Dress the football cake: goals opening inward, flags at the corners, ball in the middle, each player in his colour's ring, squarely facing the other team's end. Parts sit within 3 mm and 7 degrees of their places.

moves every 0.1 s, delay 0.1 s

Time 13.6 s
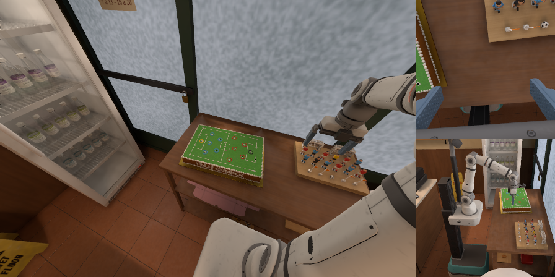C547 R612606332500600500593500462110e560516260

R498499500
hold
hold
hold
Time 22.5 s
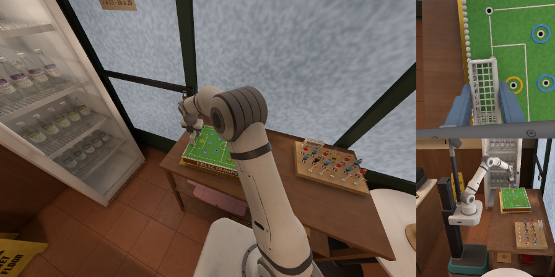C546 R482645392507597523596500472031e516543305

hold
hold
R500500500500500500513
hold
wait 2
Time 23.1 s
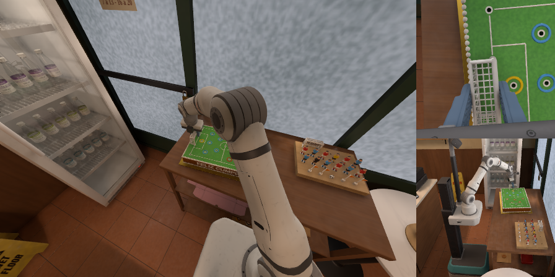C546 R482646392507597523596500472037e515543305

R500500500
hold
R500496500
R500489500
R501476499
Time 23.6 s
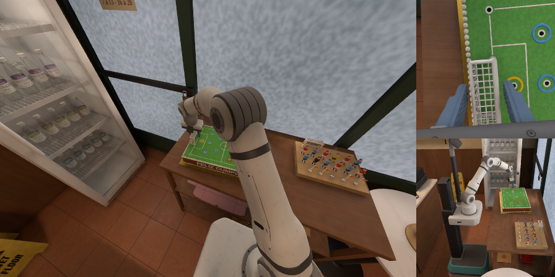C546 R482645392507597523596500472044e515543305

R501461499
R506453499
R514453499
R529465499499498500503
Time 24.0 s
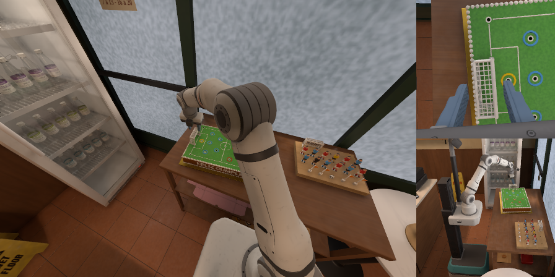C546 R482632391507597524596500472044e518539301

R546480498499496499500
R559494497499493499500
R565502497500490498500
R567506497499487498500
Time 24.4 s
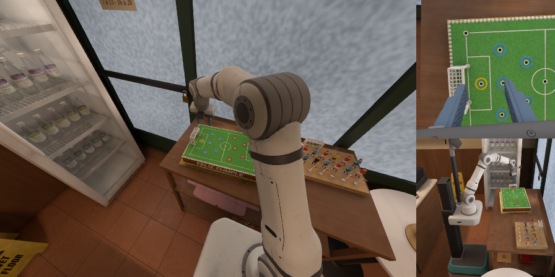C546 R499622391506597523597499477047e527532296

R567508497499485497500
R567508497498483497500
R567508496498482497500
R567507496498481497500
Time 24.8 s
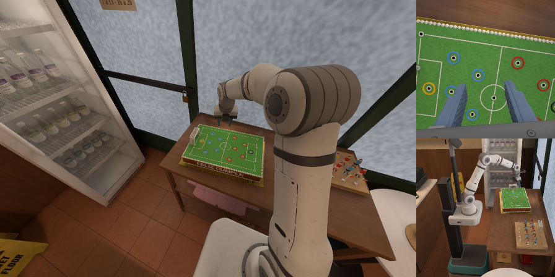C546 R526625389504597523600496497047e539528293

R567508496498481497500
R567508496497481497500
R567509496497481497500
R567508497497480497500
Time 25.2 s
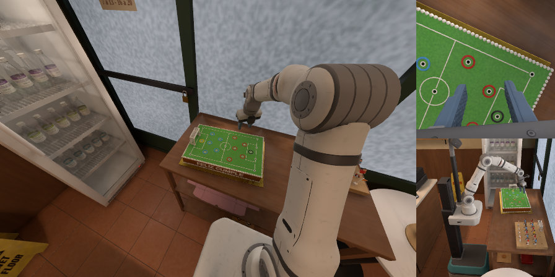C546 R554628388502598520597493524047e550528293

R567508496497480497500
R567508496497481498500
R567508496497481498500
R567509496496481497500
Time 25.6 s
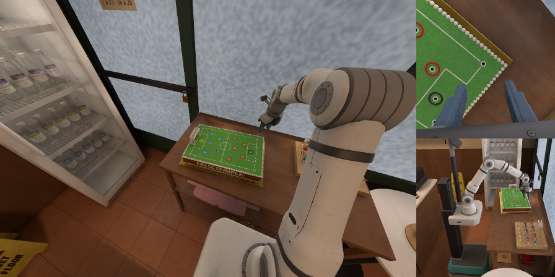C546 R581632386499599516587492550047e561531296

R567509496496481497500
R567509495496481498500
R568509495496481498500
R568509495496481498500
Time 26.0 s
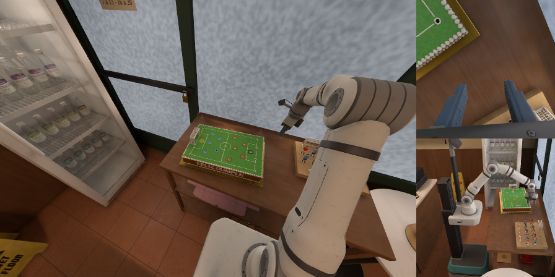C546 R608635384498599510570494571047e575537301

R567509496496482498500
R565510496496483498500
R563510496496485498500
R555510496496488498500
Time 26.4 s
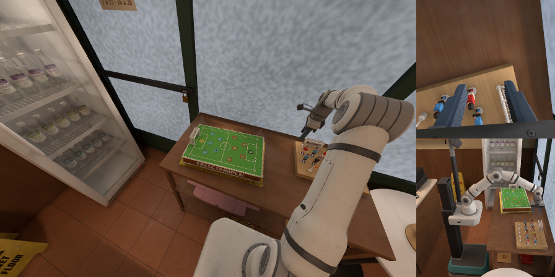C546 R636639383498600504550497587047e589549306

R545510497497491498500
R531510498499493499500
R518510499500496499500
R507508500
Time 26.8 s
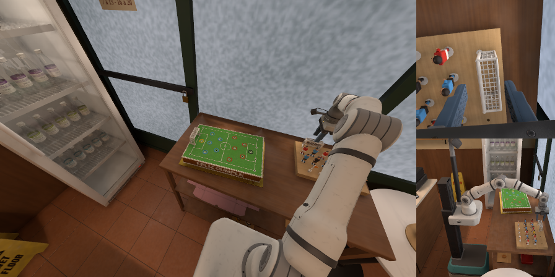C546 R655644381499600500537501593047e600561310

hold
R500500500500500500500
hold
hold
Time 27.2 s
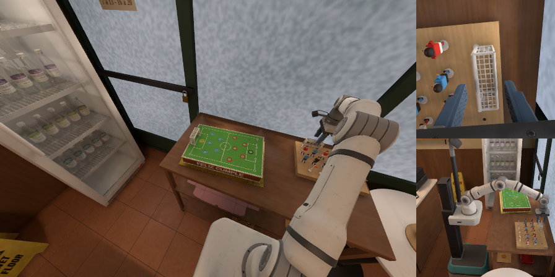C546 R656646381500600500535500594047e601563310

R498506500
R497512501
R498519501
R500520501
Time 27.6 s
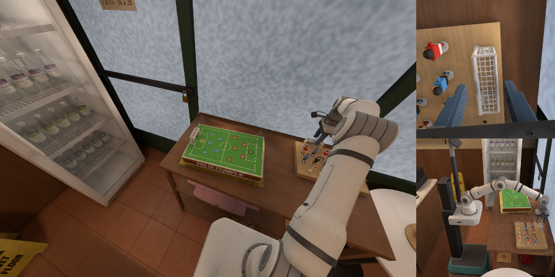C546 R656648381500600500535501594047e601563311

R500517500
R500510500500500500481
R499504500
R500501499
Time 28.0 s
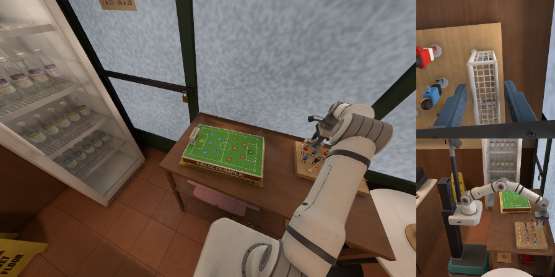C546 R656655382500600500535501594047e602566312

hold
hold
hold
R500498500
R500492500
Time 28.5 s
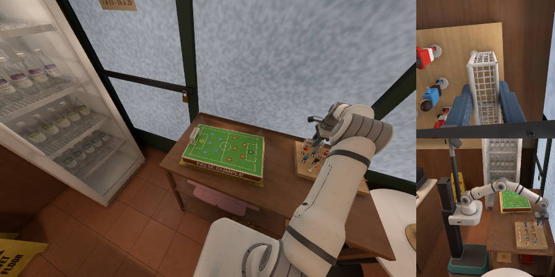C546 R656655382500600500535501594031e602566312

R500484500
R499469500
R498455499
R494446498500501500500
